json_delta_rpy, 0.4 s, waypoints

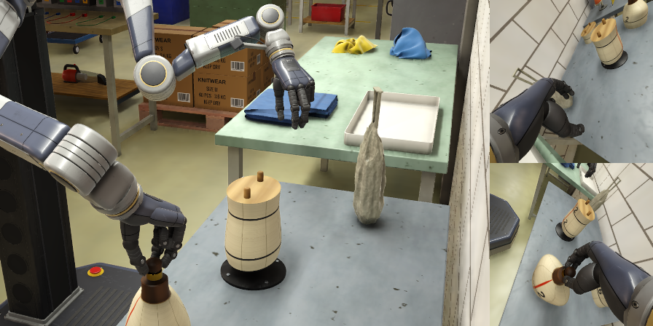R 458 -432 168, 0 0 -100, 35 94 0, 17, tips 14 30 124, 24 61 125, 6 64 125, -10 43 56, -22 42 51. L 510 159 210, 6 -6 -100, -69 71 -9, 66, tips 15 -6 124, 24 -87 126, 6 -87 125, -10 -40 66, -21 -39 60. Base. Camera 844 -1123 659, -30 87 -39, 95 33 0

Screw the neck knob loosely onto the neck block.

{"right": {"position": {"x": -1.0, "y": 2.8, "z": -1.1}, "rotation": {"roll": -0.1, "pitch": 0.2, "yaw": -49.8}, "grip": 0.03, "thumb": {"thumb_x": 1.7, "thumb_y": 19.0, "thumb_z": -6.0}, "index": {"index_x": -2.0, "index_y": -8.0, "index_z": -3.0}, "middle": {"middle_x": 0.0, "middle_y": -11.0, "middle_z": -5.0}, "ring": {"ring_x": -0.5, "ring_y": -0.5, "ring_z": 0.3}, "little": {"little_x": 0.6, "little_y": -0.8, "little_z": 0.3}}, "left": {"position": {"x": 0.5, "y": 1.0, "z": -0.3}, "rotation": {"roll": -0.2, "pitch": -0.1, "yaw": -0.8}, "thumb": {"thumb_x": 0.1, "thumb_y": 0.0, "thumb_z": 0.0}, "index": {"index_x": 0.1, "index_y": -0.4, "index_z": 0.0}, "middle": {"middle_x": -0.1, "middle_y": -0.6, "middle_z": 0.0}, "ring": {"ring_x": -0.1, "ring_y": -0.9, "ring_z": -0.6}, "little": {"little_x": -0.6, "little_y": 0.8, "little_z": -0.7}}, "base": {"forward": -0.2, "left": -0.2, "turn_left": 0.0}}
